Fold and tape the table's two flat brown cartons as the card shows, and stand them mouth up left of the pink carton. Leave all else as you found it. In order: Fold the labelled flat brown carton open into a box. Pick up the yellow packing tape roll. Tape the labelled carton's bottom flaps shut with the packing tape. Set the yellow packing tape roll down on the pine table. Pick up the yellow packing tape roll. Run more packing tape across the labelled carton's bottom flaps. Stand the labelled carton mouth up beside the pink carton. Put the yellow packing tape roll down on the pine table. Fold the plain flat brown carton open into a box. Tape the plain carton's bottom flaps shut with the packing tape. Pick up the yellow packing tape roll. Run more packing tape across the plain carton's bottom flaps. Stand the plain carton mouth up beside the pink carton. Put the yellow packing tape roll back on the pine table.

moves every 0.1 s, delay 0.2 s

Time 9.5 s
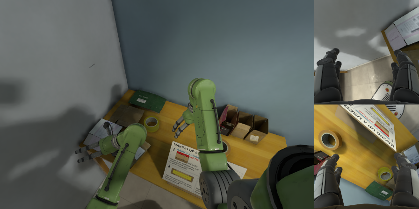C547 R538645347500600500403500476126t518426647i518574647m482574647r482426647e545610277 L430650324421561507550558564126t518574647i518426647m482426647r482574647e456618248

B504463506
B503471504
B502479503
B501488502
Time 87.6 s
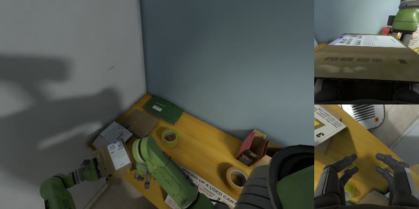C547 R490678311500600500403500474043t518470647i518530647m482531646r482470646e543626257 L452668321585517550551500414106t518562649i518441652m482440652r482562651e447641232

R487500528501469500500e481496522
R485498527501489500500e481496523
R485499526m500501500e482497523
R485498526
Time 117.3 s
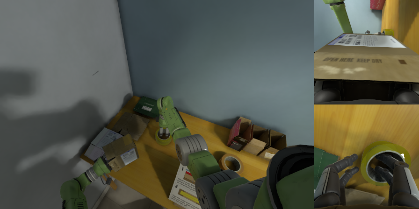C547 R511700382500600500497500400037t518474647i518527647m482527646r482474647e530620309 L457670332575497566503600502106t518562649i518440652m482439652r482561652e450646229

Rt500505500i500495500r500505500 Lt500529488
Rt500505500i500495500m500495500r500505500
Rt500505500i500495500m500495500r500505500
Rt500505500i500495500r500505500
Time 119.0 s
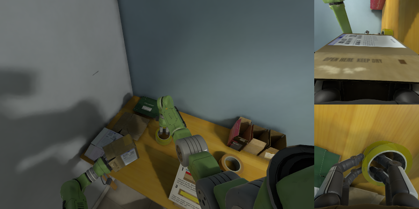C547 R511696381500600500497500400011t519487645i518514646m482514646r482487646e530619307 L457670332575496566503600502106t518562649i518440652m482439652r482561652e450646229

R467454500499526500500t500528484i500458472m500460473r500540474 L500499499
R456460503499534500500t500530482i500457470m500458471r500541472 Lt501529487
R450463506499538500500
R450466506499539500500
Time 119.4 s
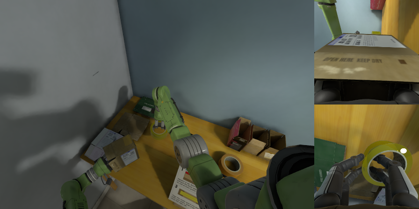C547 R500676381500600501471501404010t519488645i518514646m482514645r482487646e524613309 L457670332575496566503600502106t518562649i518440652m482439652r482561652e449647230

R454467505499536500500
R471479502500523501500
hold
R501498498500501501500 Lt501529488
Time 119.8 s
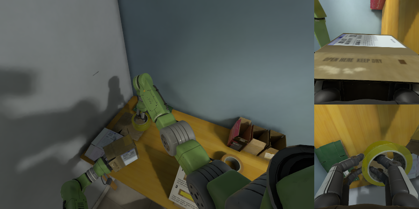C547 R480662384501600500426501433010t519488645i518514646m482514645r482487646e514604315 L457671332575496566503600502106t518562649i518440652m482439652r482561652e450647229

hold
hold
hold
hold
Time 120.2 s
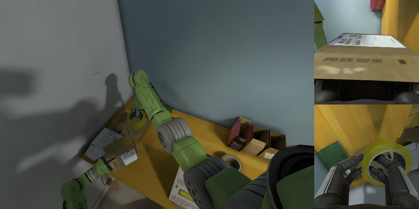C547 R479662384500600500424500435010t519488645i518514646m482514645r482487646e514604315 L457670332575496566503600502106t518562649i518440652m482439652r482561652e450647229

R501499499
Lt501528488
hold
hold
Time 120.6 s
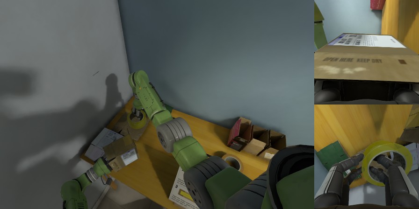C547 R479662384500600500424500435010t519488645i518514646m482514645r482487646e514604315 L457670332575496566503600502106t518562649i518440652m482439652r482561652e450647229

Lt501528489
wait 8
Lt501528488
hold
Lt501529488
R497499498500499500500
R483501496500496500500
R470503493500493501500
R464501488500492501500t499529482i501456469m501458471r501540473
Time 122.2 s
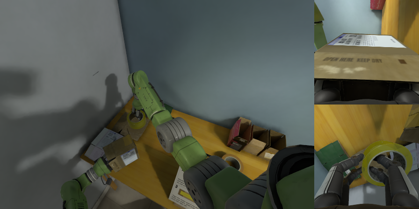C547 R475662383500600500426500433010t519488645i518514646m482514645r482487646e512603315 L457670332575496566503600502106t518562649i518440652m482439652r482561652e449647229

R463499483500492500500
R461498480500488500500 Lt501529487
R460498477500485501500
R465498472500489501500 Lt501530487
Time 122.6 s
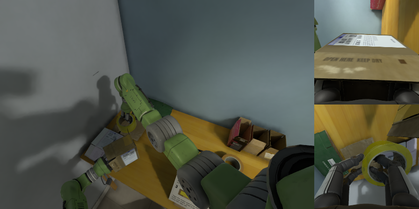C547 R459663377501600500436500423010t519488645i518514646m482514645r482487646e503600314 L457671332575496566503600502106t518562649i518440652m482439652r482561652e450647229

R475498468500493501500
R491499468
R505499473
R515499488
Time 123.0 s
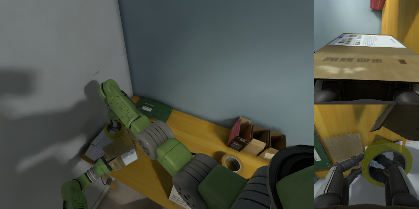C547 R448663366500600500446500416010t519488645i518514646m482514645r482487646e499601309 L457671332575496566503600502106t518562649i518440652m482439652r482561652e450647229

R520498503e510500500 Le499500500
R523499510499503500500
R524499512499506500500
R526499513500508500500
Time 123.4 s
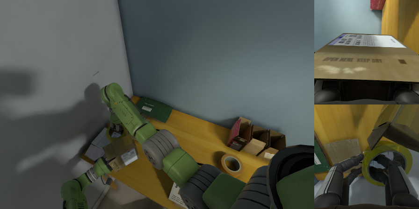C547 R455663364500600500445500417010t519488645i518514646m482514645r482487646e504606304 L457671332575496566503600502106t518562649i518440652m482439652r482561652e450647229

R528498513500510500500
R532499510500511500500
R536499507500512500500
R539499500499512499500
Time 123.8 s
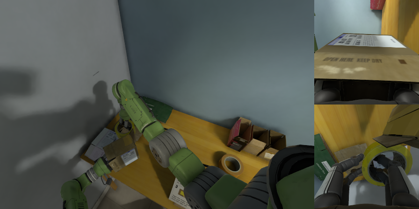C547 R465663369499600500435500424010t519488645i518514646m482514645r482487646e509608305 L457671332575496566503600502106t518562649i518440652m482439652r482561652e450647229

R539499491499511499500
R536499481500511500500
R530499474500511500500
R520499473499509499500
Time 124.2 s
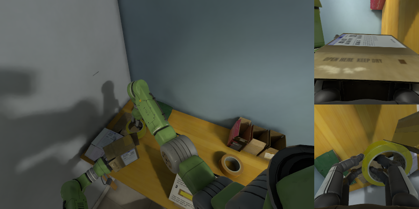C547 R483663366499600500421500438010t519488645i518514646m482514645r482487646e520614299 L457671332575496566503600502106t518562649i518440652m482439652r482561652e450647229

R510499476499506499500
R503499486
Ri501456469m501458471r501540474 Lt500530487
R499499499499500500500i501456469m501458471r501540474
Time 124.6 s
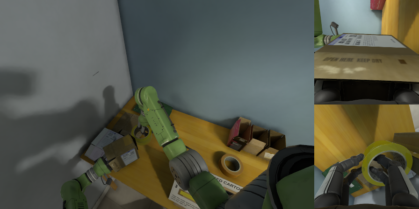C547 R488663358500600501416500446010t519488645i518514646m482514645r482487646e525618291 L457671332575496566503600502106t518562649i518440652m482439652r482561652e449647230

Ri501456469m501458471r501540474
Ri501456469m501458471r501540474
Ri501456469m501458471r501540474
R501499499i501456469m501458471r501540474
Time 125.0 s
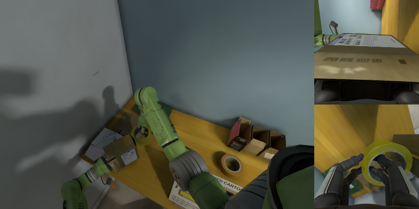C547 R488663357500600500416500446010t519488645i518514646m482514645r482487646e525618291 L457671332575496566503600502106t518562649i518440652m482439652r482561652e450647229

Ri501456469m501458471r501540474
Ri501456469m501458471r501540474
R500499499i501456469m501458471r501540474
R499499496i501456469m501458471r501540474
R498499492i501456469m501458471r501540474
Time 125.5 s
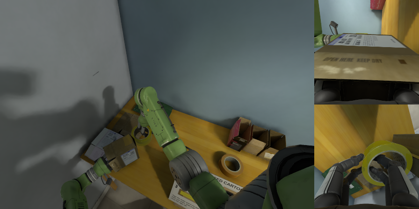C547 R488663357500600500416500446010t519488645i518514646m482514645r482487646e524618291 L457671332575496566503600502106t518562649i518440652m482439652r482561652e450647229

R500498492i501456469m501458471r501540474
R503498494i501456469m501458471r501540474
R512502499i501457469m501459471r501540474
R520504504i501457469m501458471r501540474 L501499500499500499500t501531486
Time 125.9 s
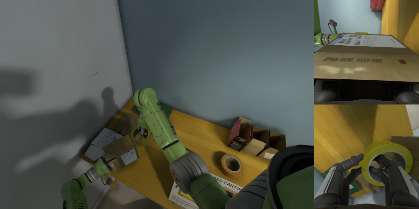C547 R488663355500600500416500446010t519488645i518514646m482513645r482487646e525618289 L457671332575496566503600502106t518562649i518440652m482439652r482561652e450647229

R515504498i501456469m501458471r501540474 L497500497487500492500
R504503489i501456469m501458471r501540474 L493500494473500483500
R498503483i501456469m501458471r501540474 L491500492466500479500
R496503482i501456469m501458471r501540474 L491499491465500478500
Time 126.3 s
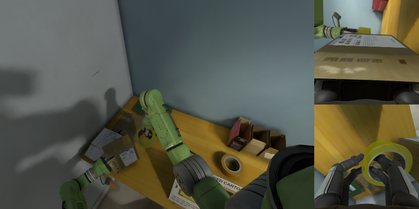C547 R493665353500600500416500446010t519488645i518514646m482513645r482487646e528620287 L455671331574500567516597482106t518562649i518440652m482439652r482561652e450646228

R496504482i501456469m501458471r501540474 L490500492465500478500
R497504483i501456469m501458471r502540474 L491500493465500478500
R497504483i501456469m501458471r502540474 L491500493465500478500
R497503483t499529483i501456469m501458471r502540474 L491500493466500478500
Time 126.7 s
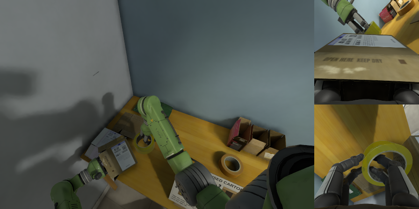C547 R492667347500600500416500446010t519488645i518514646m482513645r482487646e529622283 L451671328576509565541570442106t518562649i518440652m482439652r482561652e450645229

R497503483i501456469m501458471r502540474 L490500493466500478500
R497503483i501456469m501458471r502540474 L491500493467500479500e491499510
R498503488i501456469m501458471r502540474e503500492 L494500495478500486500e494501507
Ri501456469m501458471r502540474
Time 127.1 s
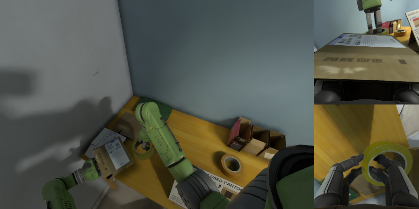C547 R490669340500600500416500446010t519488645i518514646m482513645r482487646e530624278 L447672325580515558556516419106t518562649i518440652m482439652r482561652e448644232

Ri501456468m501458470r502540474
Ri501456468m502458470r502540474 L501499500500500500500
Ri501456468m502458470r502540474
Ri501457469m502458471r502540475 L501499499t500530487
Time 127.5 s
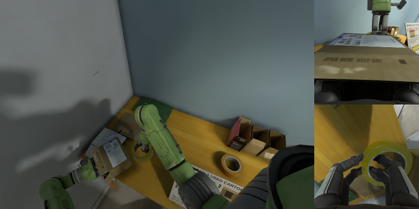C547 R490669338500600500416500446010t519488645i518514646m482513645r482487646e531624276 L446672324581516556557500418106t518562649i518440652m482439652r482561652e446644234

Ri501457469m502458471r502540475
Ri501456468m502458470r502540474
R501499500i501456468m502458470r502540474
Ri502456468m502458470r502540474 L501499499
Ri502457468m502458470r502540474
Ri502457468m502458470r502540474
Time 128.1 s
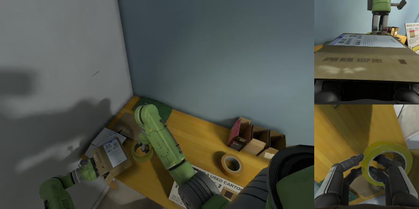C547 R490669339500600500416500446010t519488645i518514646m482513645r482487646e531624276 L446672324581516556557500418106t518562649i518440652m482439652r482561652e446644234

Ri502456468m502458470r502540474
Ri502457469m502458470r502540474
Ri502457469m502458471r502540475
Ri502457469m502458471r502540475
Ri502457469m502458471r502540475
Ri502457468m502458470r502540474
Ri502457468m502458470r502540474
Ri502457468m502458470r502540474
Ri502457469m502458471r502540475
Ri502457469m502458471r502540475
Ri502457469m502458471r502540475
Ri502457468m502458470r502540474
Ri502457468m502458470r502540474
Ri502457468m502458470r502540474
Ri502457469m502458471r502540475
Ri502457469m502458471r502540475
Ri502457468m502458470r502540474
Ri502457468m502458470r502540474
Ri502457468m502458470r502540474
Ri502457469m502458471r502540475
Ri502457469m502458471r502540475
Ri502457469m502458471r502540475
Ri502457468m502458470r502540474
Ri502457468m502458470r502540474
Ri502457468m502458470r502540474
Ri502457469m502458471r502540475
Ri502457469m502458471r502540475
Ri502457468m502458470r502540474
Ri502457468m502458470r502540474 Lt501531486
Ri502457468m502458470r502540474
Ri502457469m502458471r502540475
Ri502457469m502458471r502540475
Ri502457468m502458470r502540474
Ri502456468m502458470r502540474
Ri502457468m502458470r502540474
Ri502457469m502458471r502539475
Ri502457469m502458471r502539475
Ri502457469m502458471r502539475
R501499497500499501500i502456468m502458470r502540474
R504498487500491501500i502456469m502458470r502539475
R508497475500483500500i502457469m502458470r502539475 Lt500530487
